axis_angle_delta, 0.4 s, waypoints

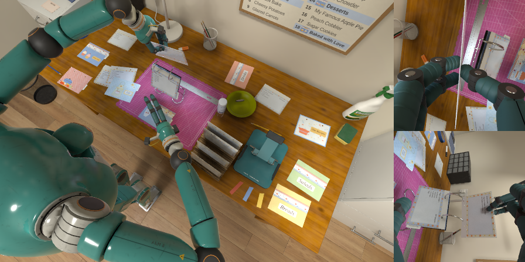R 391 -129 283, 45 88 -15, 17 8 98, 119, tips 0 -69 146, 12 67 147, -12 67 147. L 626 -10 340, 38 -19 -91, -92 -21 -34, 0, tips 0 8 145, 12 -5 146, -12 -5 146. Base. Camera 212 -457 948, 28 20 -94, 54 -84 -1

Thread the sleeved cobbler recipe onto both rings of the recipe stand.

right position: 0.0 0.0 0.0; rotation: -0.40 -0.84 -0.38 0.3; gripper: 12.0; thumb: 0.0 0.0 -0.1; index: 0.0 -0.1 0.0; middle: 0.0 0.0 0.0
left position: -1.7 0.2 -0.1; rotation: -0.24 -0.23 -0.94 0.5; thumb: 0.0 -1.4 -0.7; index: 0.0 1.1 -0.5; middle: 0.0 1.1 -0.5
base: 0.0 0.0 0.0
